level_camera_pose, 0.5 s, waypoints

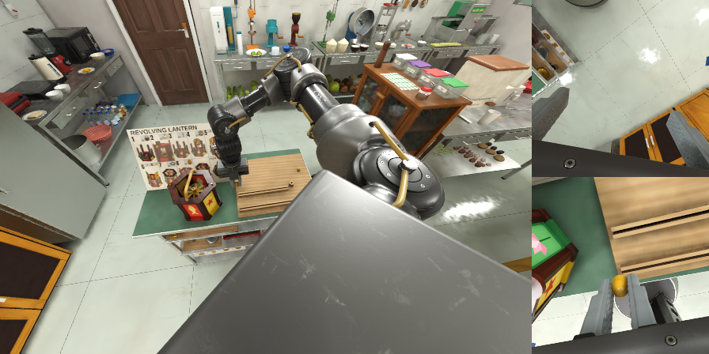R -121 583 437, 0 100 0, 98 0 18, 17. L -595 249 -105, 0 100 0, -65 0 -76, 110. Base. Head -49 51. Camera 747, 0 78 63, 100 0 0
R470646359500600500598500518017 L351562224500600500435500424110 B500500500 E500500

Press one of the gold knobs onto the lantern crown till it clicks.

R425628358500600500598500519000
